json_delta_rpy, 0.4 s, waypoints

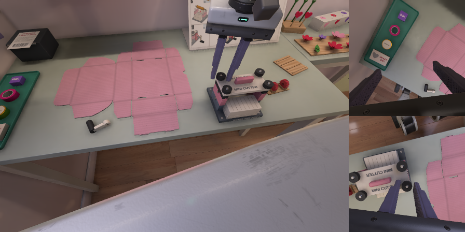R 396 -255 108, 0 0 -100, 53 85 0, 32. L 550 300 218, 0 0 -100, 50 -87 0, 128. Base. Head -19 57. Camera 136 -23 390, 51 -18 -84, -33 -94 0

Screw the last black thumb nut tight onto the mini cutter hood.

{"right": {"position": {"x": -0.2, "y": -0.2, "z": -0.4}, "rotation": {"roll": -0.2, "pitch": 0.1, "yaw": 2.6}, "grip": 0.00}, "left": {"position": {"x": -0.1, "y": -0.4, "z": -0.1}}}
